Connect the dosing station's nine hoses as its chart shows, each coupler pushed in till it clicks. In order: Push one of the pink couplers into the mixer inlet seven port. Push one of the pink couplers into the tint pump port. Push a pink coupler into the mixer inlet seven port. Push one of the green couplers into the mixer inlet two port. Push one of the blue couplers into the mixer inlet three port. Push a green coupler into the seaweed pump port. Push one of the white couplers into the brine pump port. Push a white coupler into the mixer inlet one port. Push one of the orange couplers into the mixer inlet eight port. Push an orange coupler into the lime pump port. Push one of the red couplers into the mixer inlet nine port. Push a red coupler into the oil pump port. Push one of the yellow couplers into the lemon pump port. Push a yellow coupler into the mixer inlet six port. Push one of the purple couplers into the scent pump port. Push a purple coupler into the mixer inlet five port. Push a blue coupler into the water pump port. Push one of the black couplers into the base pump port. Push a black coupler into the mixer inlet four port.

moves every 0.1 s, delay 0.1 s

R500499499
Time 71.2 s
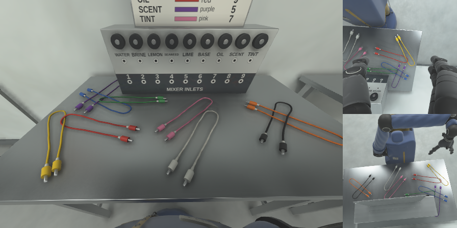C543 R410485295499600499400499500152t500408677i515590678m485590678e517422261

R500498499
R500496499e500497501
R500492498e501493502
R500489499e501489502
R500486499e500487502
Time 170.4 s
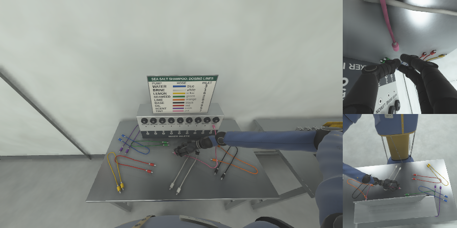C543 R513707367422562514463473411000t500491677i515509678m485506678e663599312

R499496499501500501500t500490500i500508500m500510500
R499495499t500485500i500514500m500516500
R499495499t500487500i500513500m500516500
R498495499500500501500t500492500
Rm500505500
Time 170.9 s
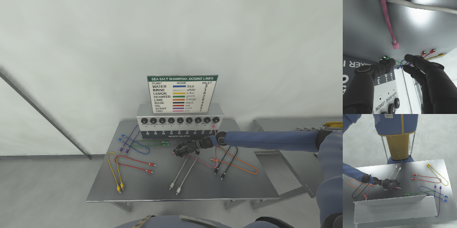C543 R513706367422561514464474411023t500476677i515522678m485522678e664599312

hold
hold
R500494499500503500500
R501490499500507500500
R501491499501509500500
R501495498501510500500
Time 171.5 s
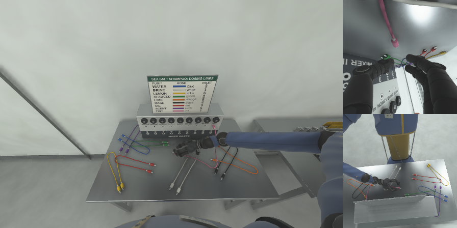C543 R513704366422560518460473413027t500474677i515525678m485525678e665599310

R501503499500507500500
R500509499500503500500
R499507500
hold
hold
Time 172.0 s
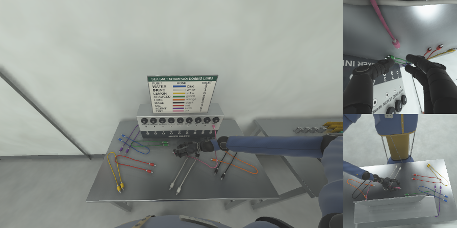C543 R513705367424560526451474417027t500474677i515525678m485525678e666602307

R499499498
hold
hold
R499506499500500499500t500502500i500499500m500499500
R498513499500500498500t500506498i500495499m500496499
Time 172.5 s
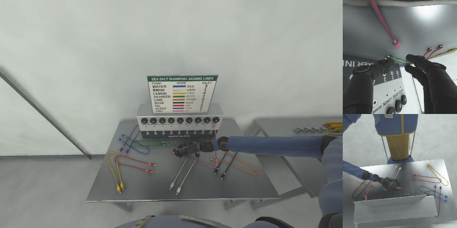C543 R513705367424560526451474417027t500474677i515525678m485525678e666602307

R498518499499500498500t500502500i500498500m500499500e494506505
R498520499499500498500t500506498i500495499m500495499e493506506
R498518499500500498500t500498501i500500501m500500501
R499516499t500498501
R499511499i500502500
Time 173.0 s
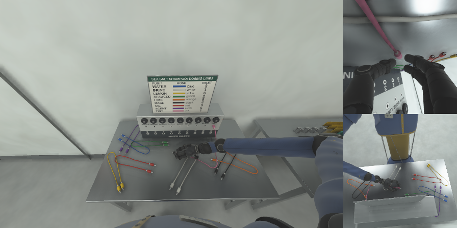C543 R513715367426563525450474417018t500479675i515520678m485521677e663605309

R499506499
hold
hold
Rt500504501i500496501m500494500
hold
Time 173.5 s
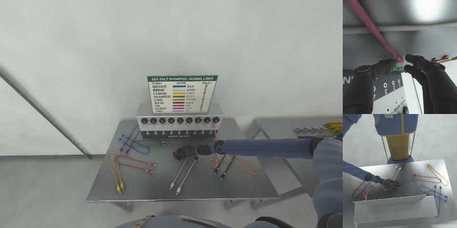C543 R513718367426562526450475417021t500478676i515522678m485522678e662607309

R499502498t500504500i500495500m500494499
Rt500506500i500494500m500494500
Ri500494500m500494500
Rt500505500i500494499m500495500
Rt500499500i500498499m500494500
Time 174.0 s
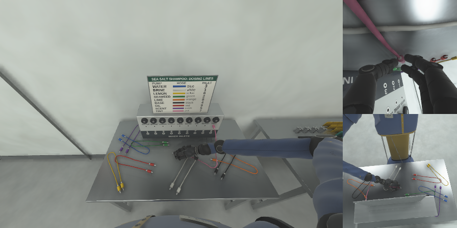C543 R513718367426562525450474417009t500485677i515520679m485513678e662607310

Rt500502499i500496499m500499500
Rt500511495i500489496m500493497
Rt500521490i500481493m500487493
Rt500526486i500475490m500482490
Rt500522488m500487493
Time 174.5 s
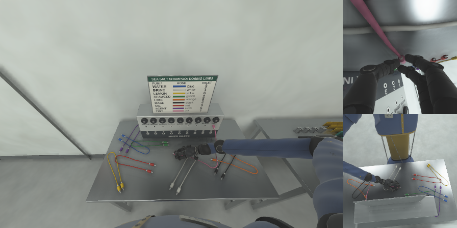C543 R513718367426562525450474417000t500490675i515521679m485503675e662607310

Rt500515493i500479493m500494497
Rt500510496i500483494m500498499
Rt500517492i500475490m500492496
Rt500519490i500473489m500490495
R499500499
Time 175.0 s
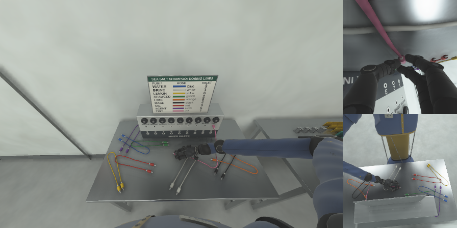C543 R513718367426563525450474417000t500491675i515521679m485501674e662607310

R499495499t500519490
R499487499
R499478499t500517491i500474489m500492496
R499476498t500512495i500478492m500496499
R499480499t500506498i500483494m500501501
